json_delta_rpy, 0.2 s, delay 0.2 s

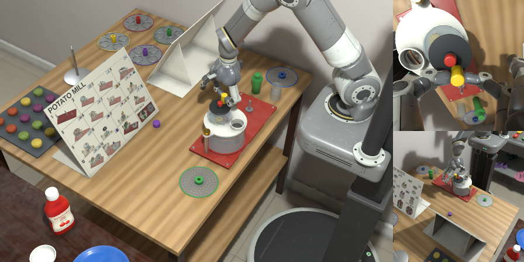R 495 23 171, 5 -1 -100, 91 -41 5, 17, tips 0 -23 157, 30 95 176, 0 17 159, -30 95 177. Camera -149 1188 1373, 38 -58 -72, -84 -55 0

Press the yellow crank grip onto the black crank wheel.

{"arm": {"grip": 0.01}}
